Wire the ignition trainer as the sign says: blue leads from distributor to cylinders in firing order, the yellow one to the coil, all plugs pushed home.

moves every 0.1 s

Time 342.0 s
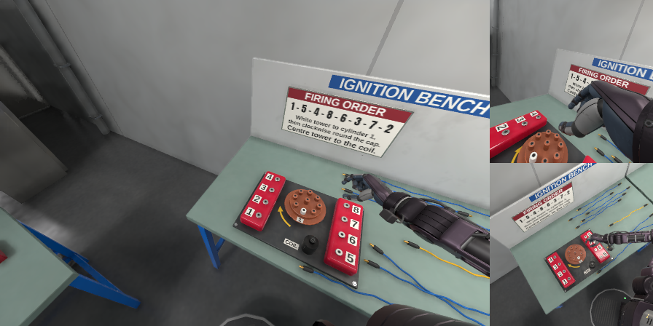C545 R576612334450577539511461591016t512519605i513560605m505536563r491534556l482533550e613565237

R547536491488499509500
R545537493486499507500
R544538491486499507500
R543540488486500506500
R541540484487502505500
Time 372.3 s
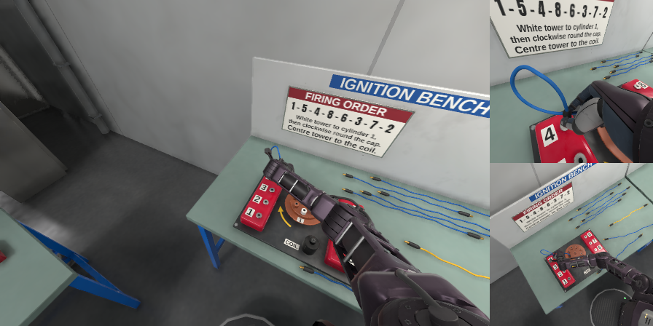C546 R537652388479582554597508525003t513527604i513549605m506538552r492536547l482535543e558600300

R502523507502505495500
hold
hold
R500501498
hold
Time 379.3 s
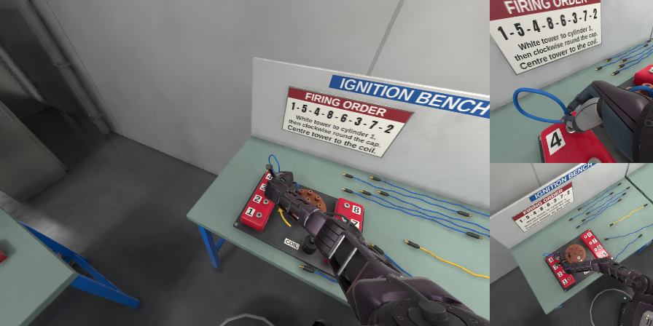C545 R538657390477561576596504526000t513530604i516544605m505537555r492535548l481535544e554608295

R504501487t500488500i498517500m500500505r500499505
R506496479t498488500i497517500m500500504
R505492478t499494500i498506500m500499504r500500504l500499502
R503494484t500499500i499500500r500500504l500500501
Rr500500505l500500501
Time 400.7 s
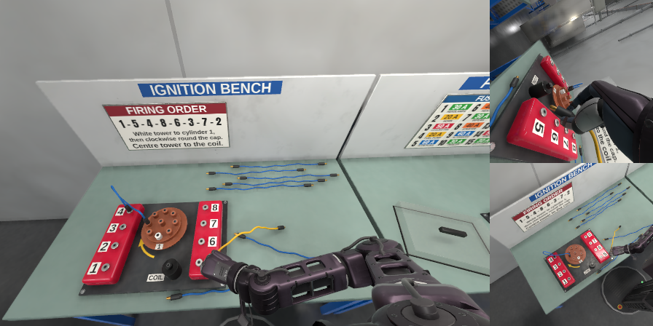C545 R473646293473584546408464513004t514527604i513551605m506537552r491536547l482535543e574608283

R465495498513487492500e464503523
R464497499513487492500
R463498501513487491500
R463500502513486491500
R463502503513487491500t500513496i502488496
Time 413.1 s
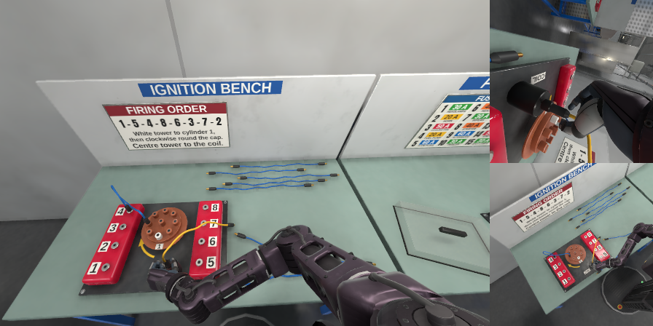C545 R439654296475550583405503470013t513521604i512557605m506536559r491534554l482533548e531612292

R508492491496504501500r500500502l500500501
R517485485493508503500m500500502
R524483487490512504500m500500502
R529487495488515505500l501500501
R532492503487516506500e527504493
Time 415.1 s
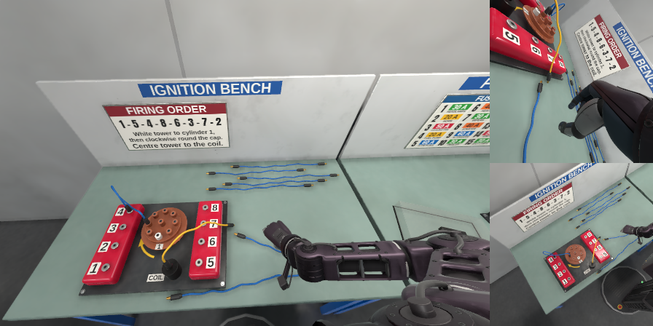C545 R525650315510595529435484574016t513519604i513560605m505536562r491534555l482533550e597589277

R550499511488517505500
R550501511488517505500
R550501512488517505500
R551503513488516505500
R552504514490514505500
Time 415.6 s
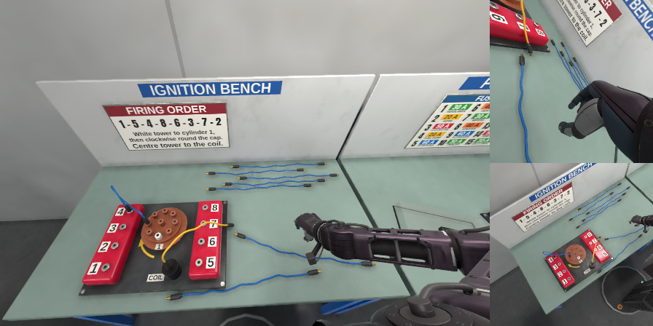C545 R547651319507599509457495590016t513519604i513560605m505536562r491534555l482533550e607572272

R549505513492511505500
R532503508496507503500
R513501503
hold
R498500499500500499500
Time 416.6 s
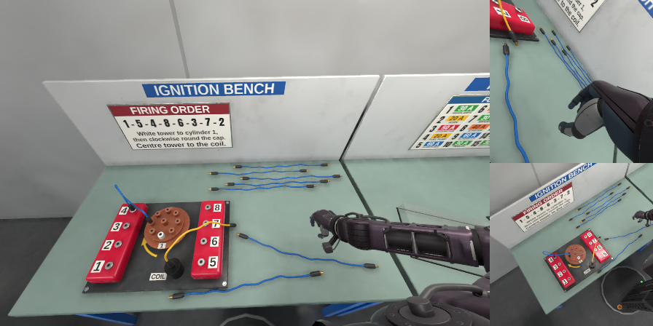C545 R560652323503600502467500594016t513519604i513560605m505536562r491534555l482533550e609566269

B517522542
B521529554
B526534564
B528538570
B529540574
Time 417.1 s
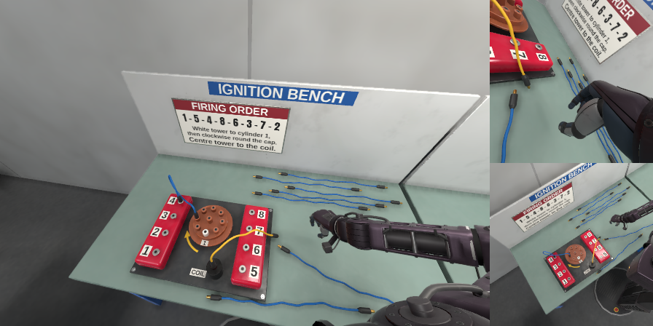C546 R560652322503600501467500594016t513519604i513560605m505536562r491534555l482533550e612566265

B529540574
B528538571
B525535565
B522530556
B518524546
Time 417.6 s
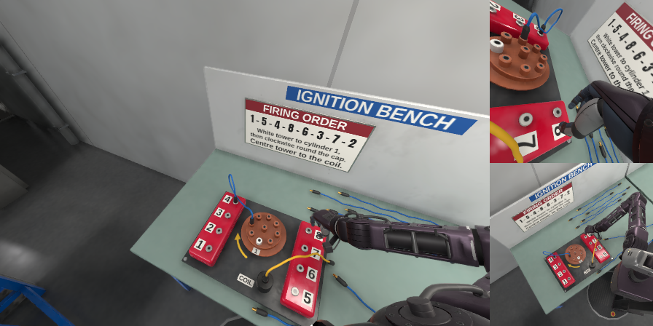C546 R561652322504600501467500594016t513519604i513560605m505536562r491534555l482533550e612566266

B513517532
B507509517
hold
hold
hold
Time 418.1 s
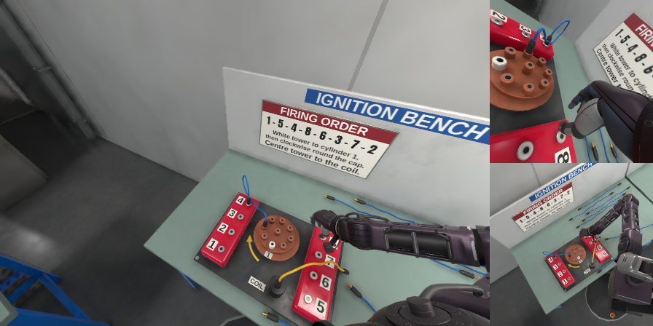C545 R561653322503600501467500594016t513519604i513560605m505536562r491534555l482533550e609565269

hold
hold
hold
R499500500
hold
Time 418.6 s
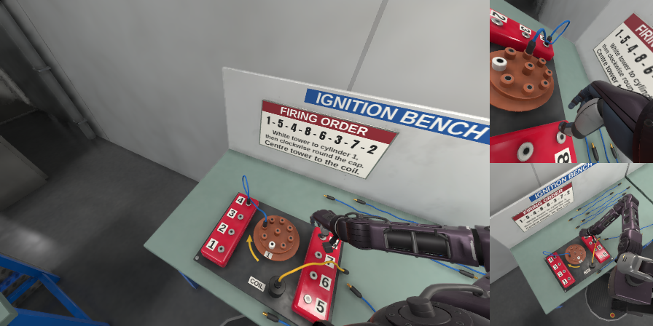C545 R561652322503600501467500594016t513519604i513560605m505536562r491534555l482533550e609566270

hold
hold
hold
R507493489501502499500
R517488477502505498500
R526489466501508498500
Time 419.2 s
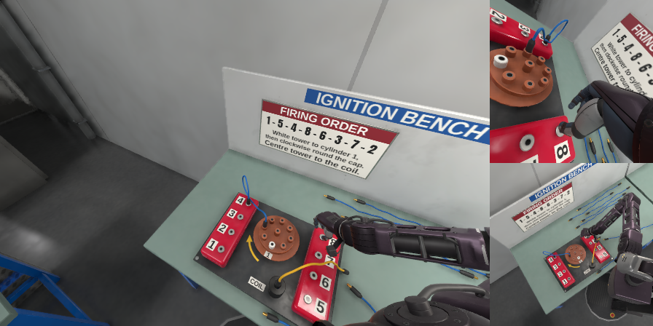C546 R564650318505600502470499595016t513519604i513560605m505536562r491534555l482533550e611562267

R531496462500510500500
R534505461499512500500
R534513463499512499500
R530520469499510499500
R524525476499508500500
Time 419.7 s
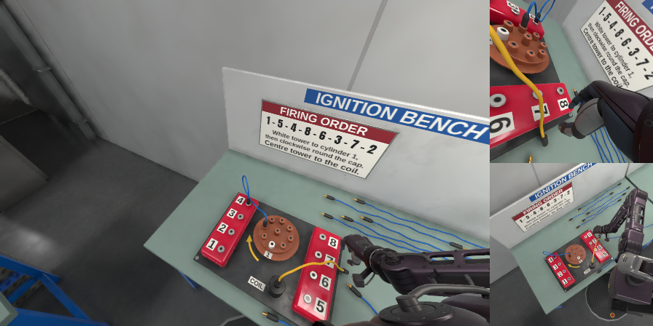C545 R578652302506600501486500599016t513519604i513560605m505536562r491534555l482533550e613553263

R515525486
R507522493500502500500
R502513497500501500500
hold
hold
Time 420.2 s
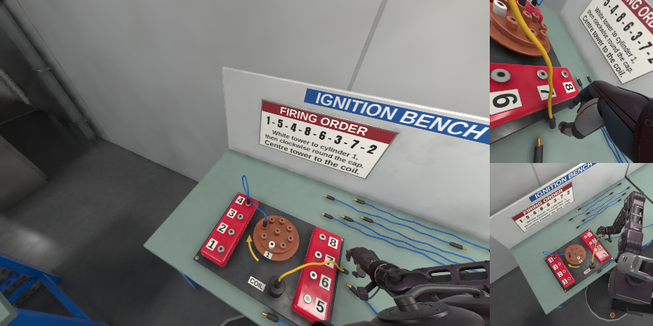C545 R584662297505600500492500600016t513519604i513560605m505536562r491534555l482533550e612558263

hold
R499500501
R499502501
R499513501t501507499i501493499m500500499r500500499l500500499
R500524500t500500501i500499500m500501500r500499500l500499500
R500529500500500501500t501509498i501491498m500500499r500500499l500500499
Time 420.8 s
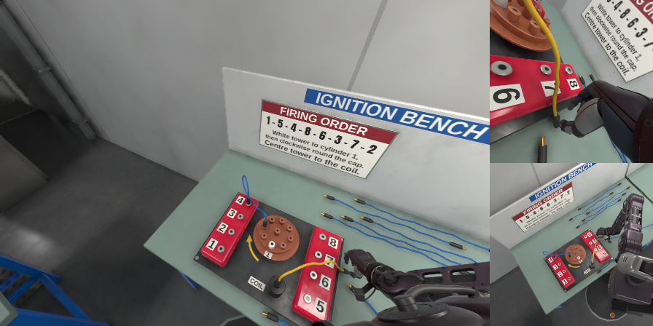C545 R585668297505600500492500600012t513522604i513557605m505536562r491534555l482533550e612563264

R500527500t499498501i499502501m500500501r500500501l500500501
R499522500
R499516499t499496501
R499508500i500501500
hold
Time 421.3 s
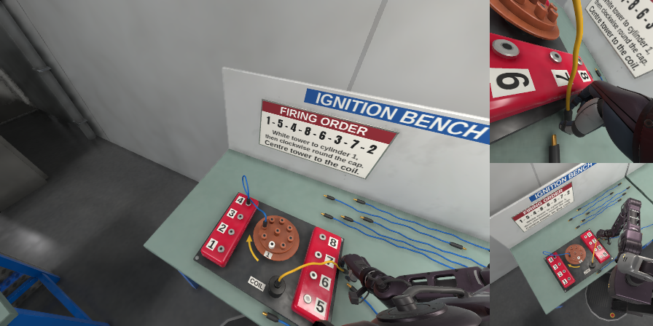C545 R584677297504600500492500600013t512521605i513558606m505536563r491534556l482533550e609571264

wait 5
R500499501
hold
hold
hold
R498500501t500506500i500495500
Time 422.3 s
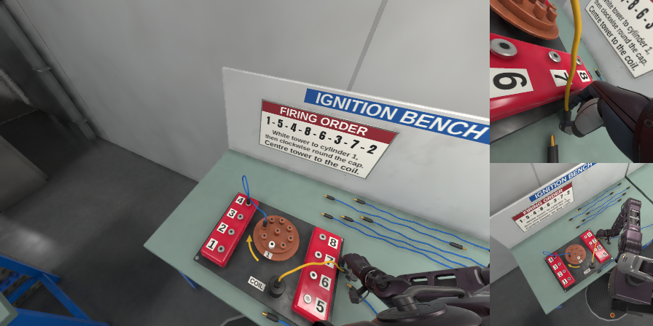C545 R585677297504600500492500600013t512521605i513558605m505536563r491534556l482533550e610571264

R498499502
Rt500506500i500494500
R499499502t500505500i500494500
R499500501t500505500i501494500
Rt501509497i502491497m500500499r500500499l500500499
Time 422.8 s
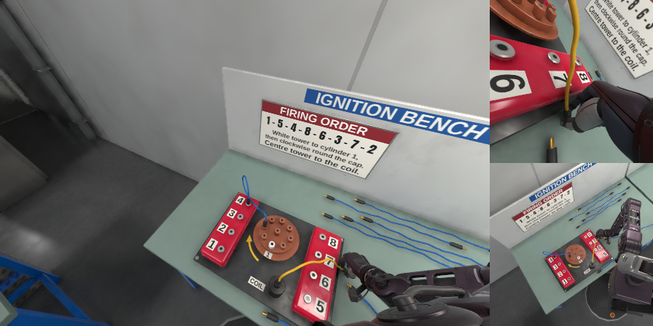C545 R585676298504600500492500600004t512527605i513552606m505536563r491534556l482533550e609571264

Rt502518493i503483493m500500497r500500497l500500498
Rt503525488i504476488l501500498
Rm500500497l501500498
Rt503525489i504475488m500500497r500500498l501501498
Rr500500498
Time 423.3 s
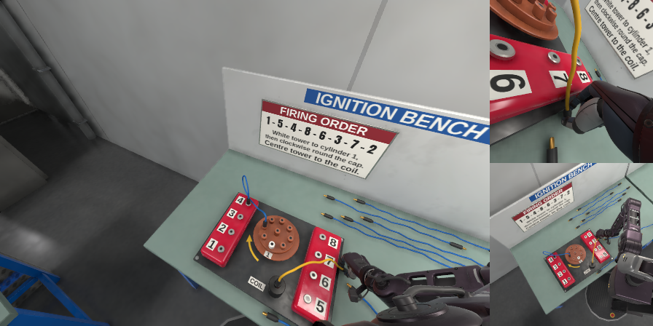C545 R585677298504600500492500600002t512529604i514551606m505536558r492534552l482534547e609571264

Rm500500497r500500498l500500498
hold
R499497499t504525489m500500497r500500498l500500498
R500493497
R500493495
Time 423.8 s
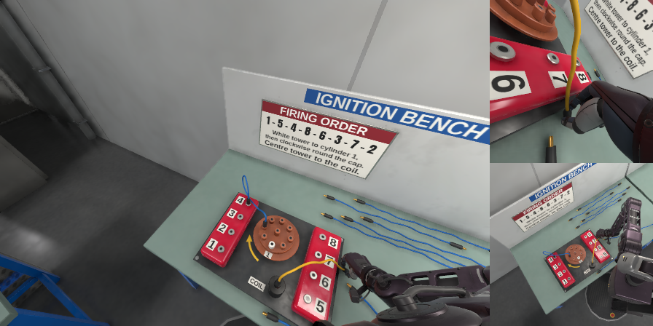C545 R585675297504600500492500600002t512528604i514551606m505537554r492534550l482534545e610570264

R499496492m500501498r500501498l500501498
R499500493
R500503496
R499504498t502513496i501487495
Rt499500500i500499500m500499501r500499501l500499501
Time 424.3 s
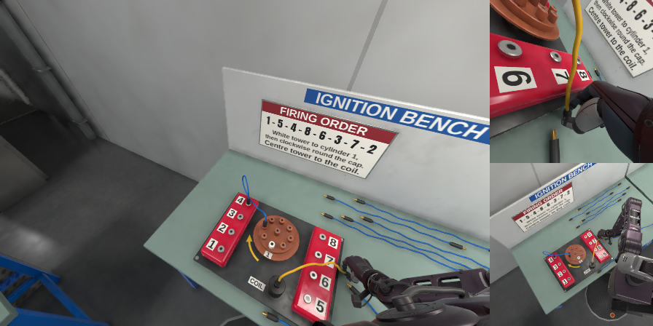C545 R585675295504600500492500600003t512528604i514551606m505538553r492535548l482535543e610570264

Rt500498500i500502500
Rt500496500i500504500r500500501
Rt501494500i500506500m500500502r500500501l500500501
Ri499505500m500500505r500500502l501499503
Rm500500505r500501504
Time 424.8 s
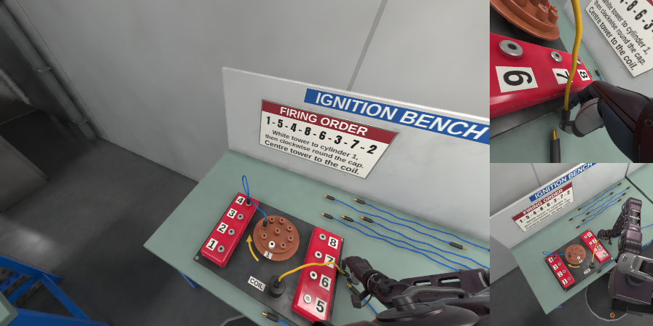C545 R585676295504600500492500600013t512521605i514558606m505536557r492534550l482533546e610570264

Rt500499500m500500505r500500504
R499501501i499500500m500500502r500500503l500500501
R499502501m500500502l500500501
R499503500m500500502r500500502l500500501
Rl500500501
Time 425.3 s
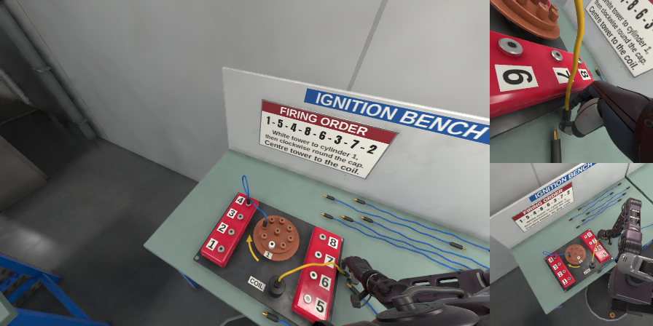C545 R585677295504600500492500600014t512521605i512558606m505536561r492534555l482533548e610571264

Rm500500502l500500501
Rl500500501
Rl500500502
R499499501t500505500i500493500
R498499502
R497498503t500505500i501492500
Rt500505500i501492500
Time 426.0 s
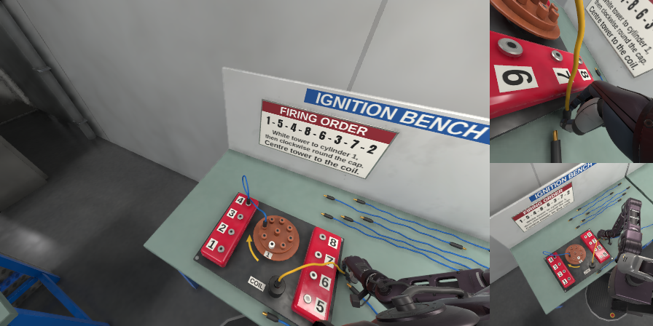C545 R585676295504600500492500600006t513525605i513552606m505536563r492534555l482533550e610571264

Rt500501500i501495500
Rt501510497i502489496m500500499r500500499l501500499
Rt502519493i503481491m500500497r500500497l501500498
Rt503527489i504476487
Rt503525489m500500497l501500498
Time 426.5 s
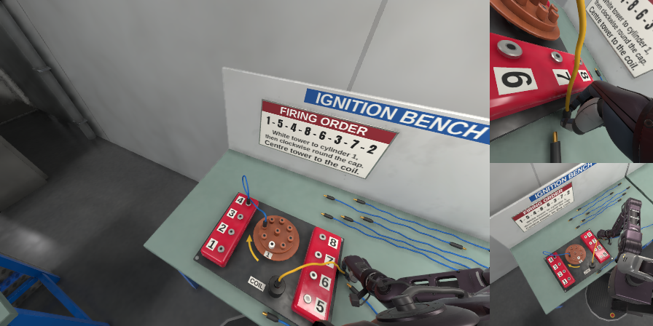C545 R584676296504600500492500600003t512526604i513549606m506536560r492534553l483533549e610571264

Rt503526489i505475488m500500497r500500498l500500498
Rr500500498
Rm500500497r500500498l500500498
hold
Rt504525489m500500497r500500498l500501498
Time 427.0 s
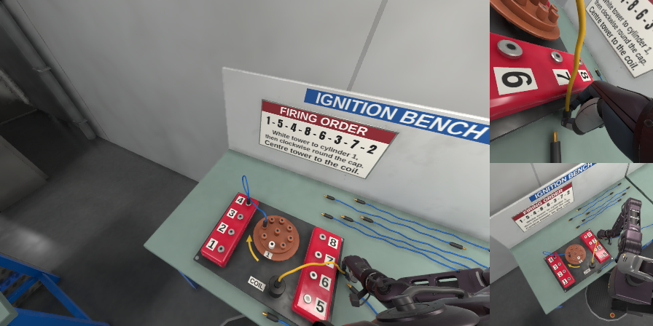C545 R584676296504600500492500600003t512527604i513549606m506536556r492534550l482533546e610571264

R499492500500499500500
R498480500500498500500
R495465501498495502500m500501498r499501498l500501498
R489454502496491506500
R483452504495486509500
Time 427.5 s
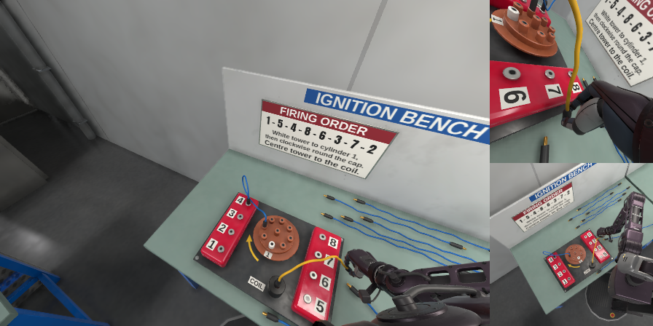C545 R582662296500600497483503599003t512527604i513549606m506537553r491535548l482535543e612560263

R478458506495483510500
R475468510496483511500t505525490i505474487r500501499l500501500
R472475514496483512500
R468480517496483512500
R464483521496482512500
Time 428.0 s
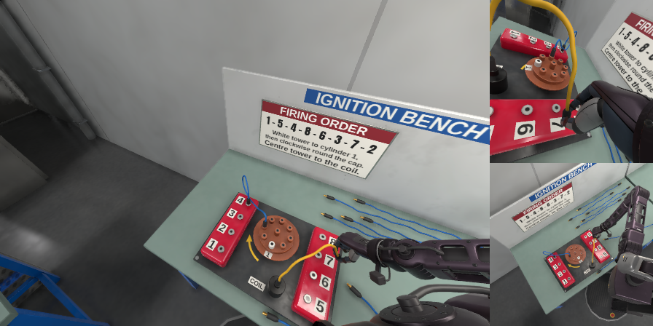C545 R569648301483598488455504589003t513527604i513549606m506537553r491535547l482535543e613548262

R461486523495482511500
R459488525495483510500
R458489525494483509500
R456489527493483509500
R455491528493482509500
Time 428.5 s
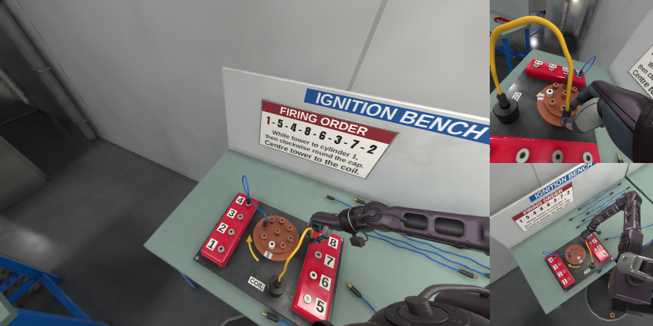C545 R551643312474593473432502574003t513527604i513549606m506537553r491535547l482536543e611560268

R455494528493482508500e481547526
R457500528492482508500e473551530
R460508527491483507500
R466514523493485506500
R476519515495490504500
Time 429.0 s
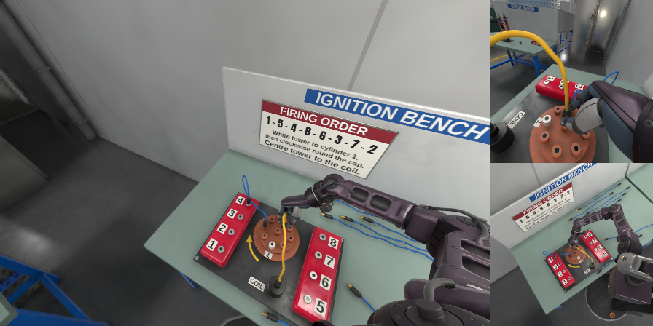C546 R532644324473584454414501551003t513527604i513549606m506537553r491535547l482536543e597583283

R486518507497494502500
hold
R499503499
hold
hold
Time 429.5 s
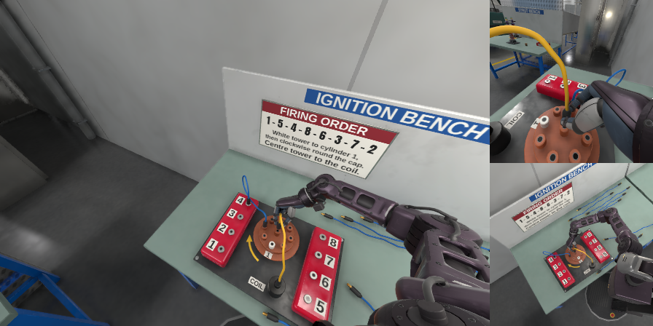C545 R529649326474583450411500546003t513527604i513549606m506537553r491535547l482536543e591588286

hold
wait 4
R499502498
R498505498
R498505498
R498504499
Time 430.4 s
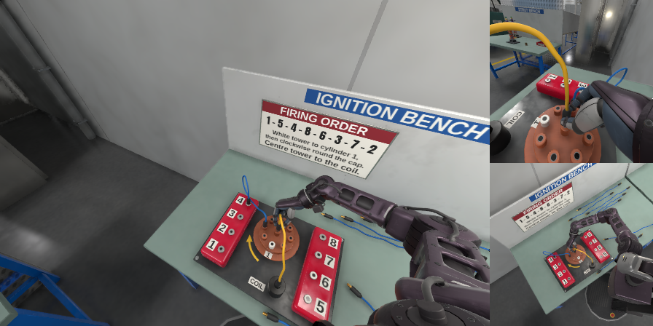C545 R529650326474583450411500546003t513527604i513549606m506537553r491535547l482536543e591588286

R499503500
R499503500
R500502499
R499502499
hold
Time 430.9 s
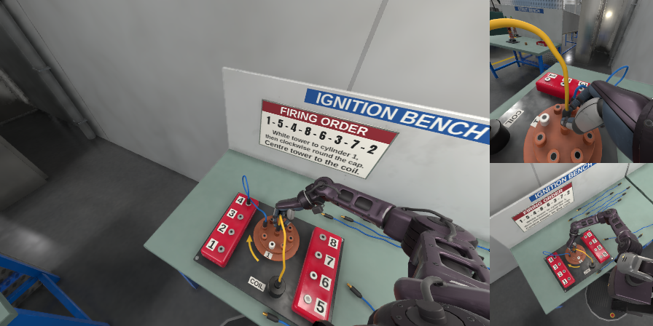C545 R529652326474583450411500546003t513527604i513549606m506537553r491535547l482536543e590589286

R499501499
hold
hold
R500503499t505531485i506469483r500501500
R501506498t506532484i507468481
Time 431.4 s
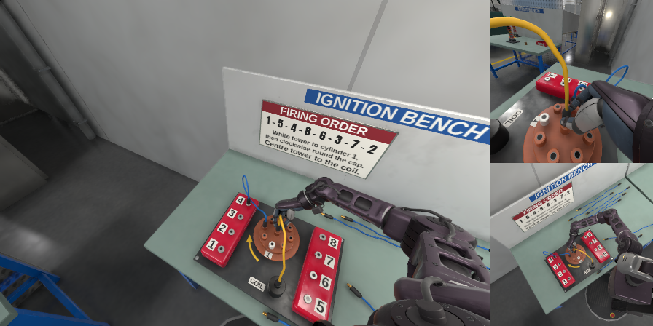C545 R529652326474583450411500546003t513527604i514549606m506537553r491536547l482536543e590589286

R501508498
R500509498
R500509498
hold
R501505497
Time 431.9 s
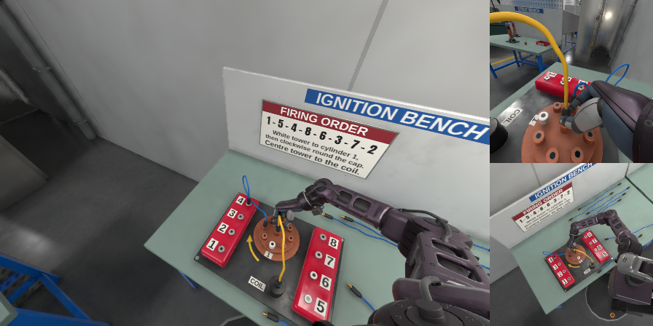C545 R529654326474583450411499546003t516527604i513549606m506537553r492536547l482536543e590590286

Rt501532484
hold
R500504498t500517494i503482493
R499502499t501500500i500499500
R499501499t501498500i500502500
Rt500496500i499504500
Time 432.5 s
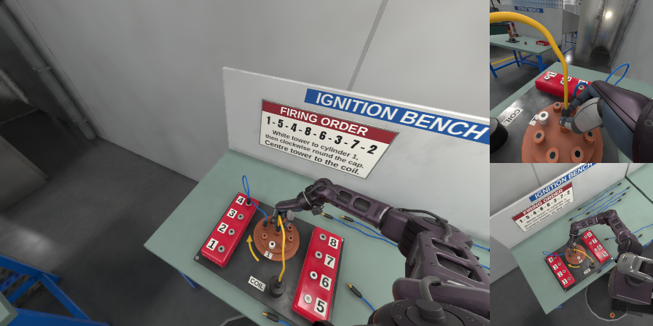C545 R529654326474583450411500546006t516526605i513551606m506537553r492536547l482536543e590590286

R499496498497500501500i500503499
R500486498493500504500
R500483499491499505500t500501500
R500489499t500501500
R499496499i500501500m500500502r500500501l500500501
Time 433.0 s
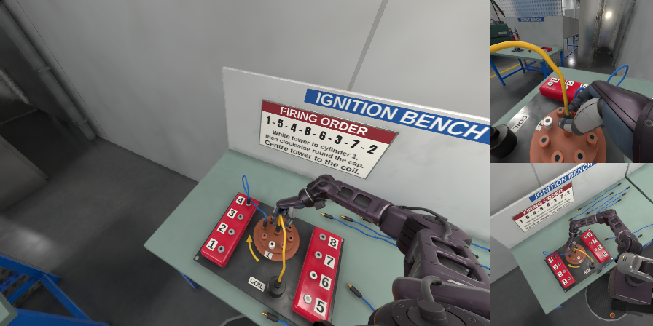C545 R529649325471577443411500546009t516524604i513554605m506537553r492536547l482536543e589590287

Rt498501500m500499504r500498503l500498502
Ri499500500r500498505l501498505
Rt498501500i500499500m500500506r500499503l500499503
R500499499t498501500
R500498499t499505500i501495500m499500505r500500504l500499503
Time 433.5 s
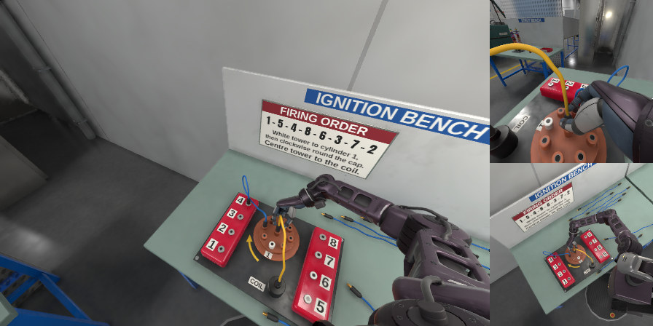C545 R529649325471577443411500546008t514525604i513554605m506537559r492534551l481534547e589590287

R499499499t499505500l501499503
R499501499t499505500i500495500m500500502
R499503500t499504500i500495500
R499504500t500504500i500499500
R500504499500501501500t500504498i501495498
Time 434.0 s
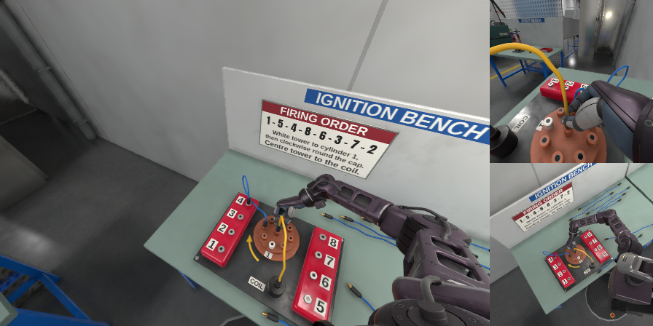C545 R529649326471576443411500546001t513530605i513549606m505537562r492534555l482533550e589590288

Rt500510496i501490496m500500498r500500498l500500498
R501503499500500501500t500514494i502485494m500500497
Rr500500498l501500498
Rt501514495m500500497r500500498l501501498
Rr500500498
Rm500500497r500500498l500500498
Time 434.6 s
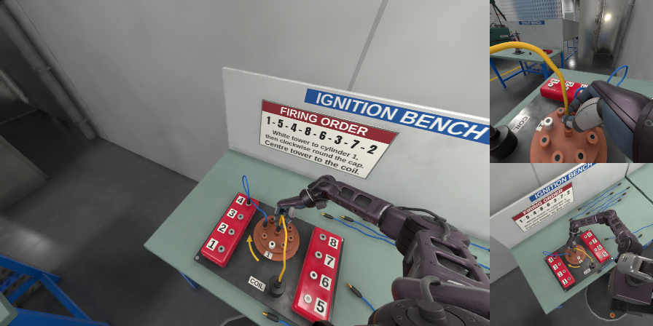C545 R529649326469576443411498546000t514531604i513549605m506537558r492534552l483534547e589590287

R499504499500500499500t502522490i505478489r500500498l500500498
R499506499500500497500t503530484i506470483m500500497r500500498
R499510500i506470482r500500498l500500498
R500516499m500500498r500500498l500501498
R501518498t503530484i506470482m500500498r500501498
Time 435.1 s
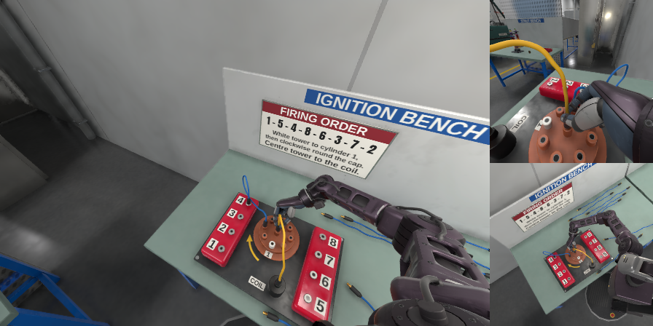C545 R529651327470576443411499546000t516532604i515548605m506537555r492534549l482534544e588591289

R501517498
R501512499
R500508499
R500504499t499528486i504473485m500501500
R499501499t498514494i502486494m500500502r500500503l500500501
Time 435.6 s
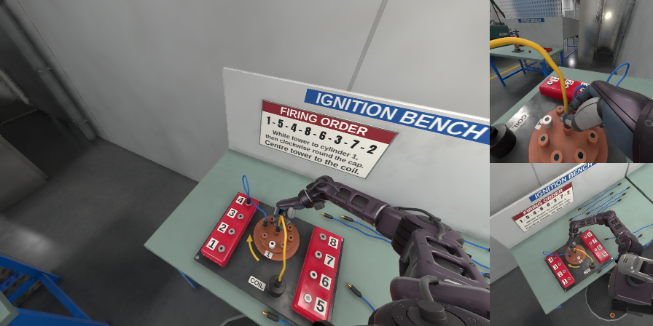C545 R529651326470576443411500546000t517531604i515548605m506537553r492535548l482534543e588591288

R501498501t496495500i499505500m500499506r500499506l500499505
R503496506t496488500i498512500m500498507r500499506l500499504
R505494512t497487500i498513500m500499506
R507491517i498509500m500500502l501499502
R506492515t499497500i499503500m500501502r500500502l501499502
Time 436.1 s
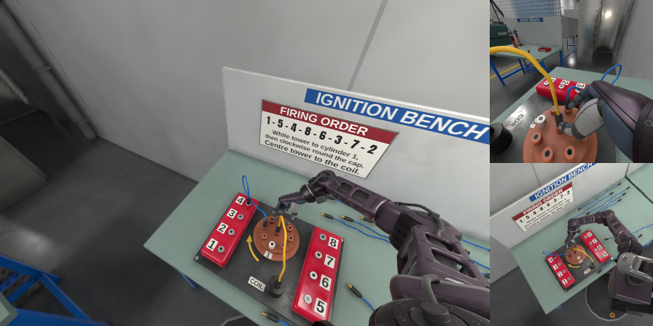C545 R531649330471576443411500546016t513519604i513560605m506536561r492534554l482533548e587590290

R504495508i500499500
Rt500501501l500500501
Rl500500501
R499500499
R501500500500501500500
R513498505500507500500
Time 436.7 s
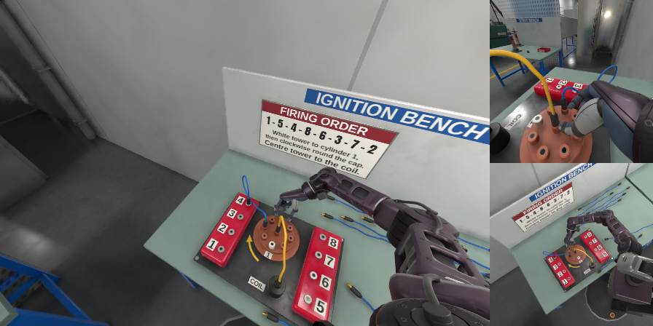C546 R533648332470576443412500547016t512519605i513560605m506536562r492534556l482532550e586590291

R527497509500513499500
R537500508501518499500
R540503506501520500500
R540505504501520500500
R539506504501521500500
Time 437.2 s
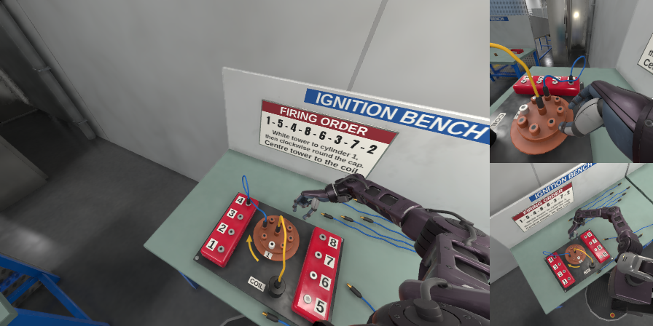C545 R550649337455577455430500571016t512519605i513560605m506536562r492534556l482532550e594586284

R539507505500521500500
R540507505500521501500
R540507505500520501500
R540507505500521501500
R538508504500521501500
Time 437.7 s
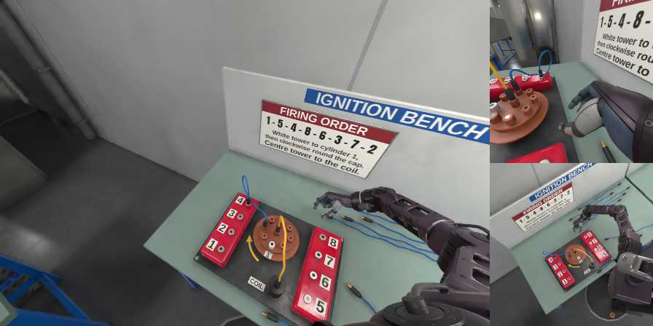C545 R570652340440576474459499591016t512519605i513560605m506536562r492534556l482532550e599585276

R536509502500521501500
R533509501500521500500
R530509500500521500500
R527510499500520500500
R525511498500520501500
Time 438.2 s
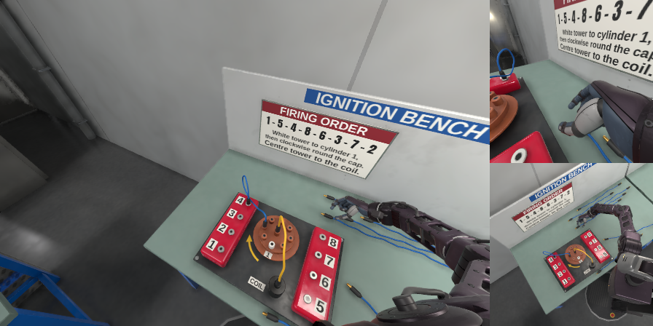C545 R585657341434575496493499600016t512519605i513560605m506536562r492534556l482532550e602586270

R523512499500521501500
R521512500500521500500
R519512501500521500500
R517514502500521500500
R514517505500521500500
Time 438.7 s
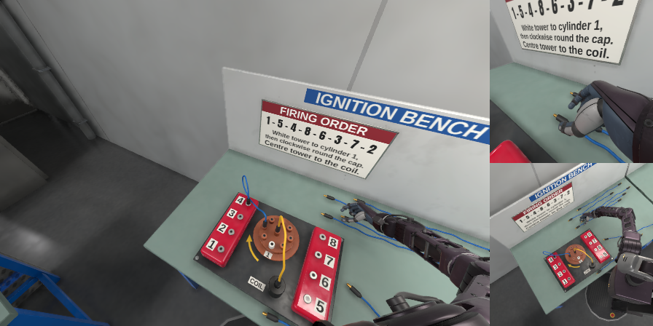C545 R596664343436575519528500596016t512519605i513560605m506536562r492534556l482532550e602589264

R511520507500520500500
R504522508500516500500
R498521507500510500500
R496514505500505500500
R497506502
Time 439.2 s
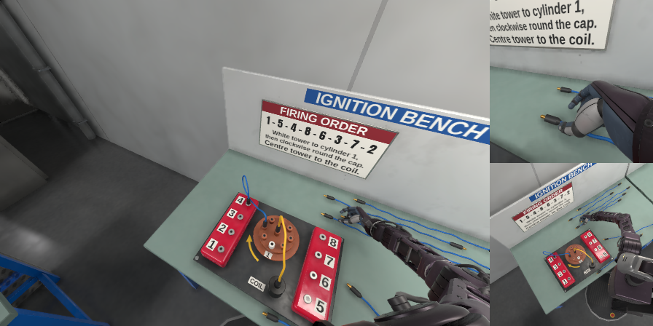C545 R598673346441574531547500588016t512519605i513560605m506536562r492534556l482532550e596597265

hold
hold
hold
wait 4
R490505505t500505499i500498500
R482511509t501513497i501491498m500500498r500500498l500501499
